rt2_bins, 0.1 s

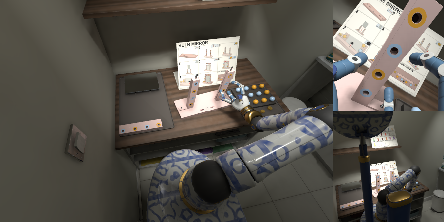R 518 -308 145, 98 21 -1, 21 -98 2, 73, tips 0 -45 147, 38 22 146, -38 23 147. Base. Head -10 55. Camera 11 139 756, 56 -10 -82, -17 -99 0

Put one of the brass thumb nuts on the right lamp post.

0 119 137 136 121 127 143 149 128 132 128 124 126 128 132 126 128 128 128 128 128 128
